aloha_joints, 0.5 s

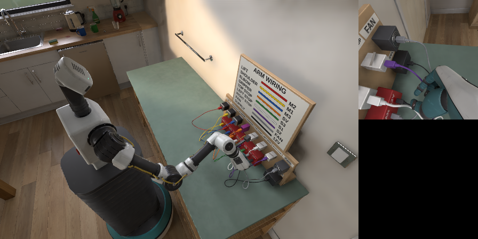R joints 30 27 84 0 -87 120, 574 -497 116, 68 10 -73, -28 -88 -39, 1, tips 15 35 124, 16 59 125, 6 43 74, -10 40 66, -22 39 59. Torso joints 350. Base. Camera -15 -741 1039, 40 57 -72, 78 -62 -6
[0.525, 0.471, 1.469, 0.005, -1.521, 2.096, 0.01, 0.015, 0.035, 0.124, 0.016, 0.059, 0.125, 0.006, 0.043, 0.074, -0.010, 0.040, 0.066, -0.022, 0.039, 0.059, 0.350, 0.000, 0.000, 0.000]

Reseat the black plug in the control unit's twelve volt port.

[0.553, 0.435, 1.364, -0.038, -1.441, 2.075, 0.01, 0.015, 0.035, 0.124, 0.016, 0.058, 0.125, 0.006, 0.043, 0.074, -0.010, 0.040, 0.066, -0.021, 0.039, 0.060, 0.350, 0.000, 0.000, 0.000]
